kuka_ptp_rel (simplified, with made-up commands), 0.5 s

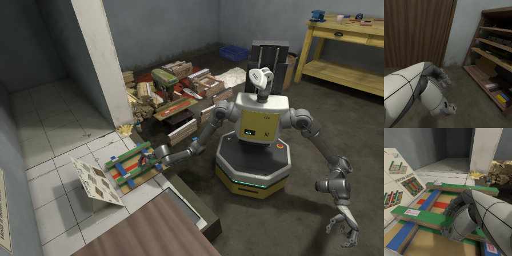R joints 1 24 30 105 -22 -90 105, 395 -738 63, 47 -35 -81, -58 -82 1, 26, tips 15 28 134, 27 70 135, 7 71 135, -11 47 60. L joints 8 47 -11 123 14 -68 104, 636 386 157, 58 -46 -67, -62 -79 0, 50, tips 13 -17 134, 25 -84 135, 7 -84 136, -11 -44 71. Torso joints 135. Base. Camera 1228 -62 1159, -75 -26 -61, -28 96 -5

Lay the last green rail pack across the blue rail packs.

R: GRIP(33.0)
R: SET_thumb({thumb_x -4.0, thumb_y -40.7, thumb_z 13.8})
R: SET_index({index_x 3.0, index_y 23.5, index_z 7.0})
R: SET_middle({middle_x 1.4, middle_y 20.9, middle_z 7.1})
L: GRIP(50.4)
